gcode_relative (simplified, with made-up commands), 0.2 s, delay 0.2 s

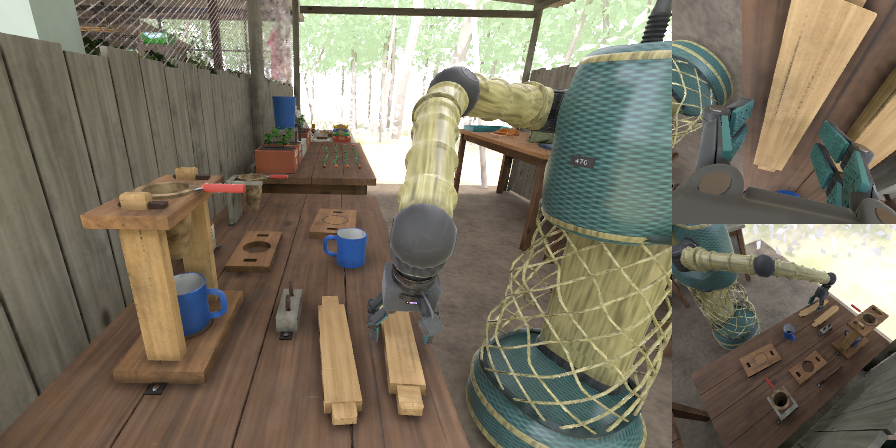R 850 136 800, -18 -33 -93, 88 -47 0, 81. Base. Camera 1170 537 1187, -40 -84 -36, -91 42 2

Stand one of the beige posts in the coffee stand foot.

G91 G1 X0.6 Y-0.2 Z-0.2
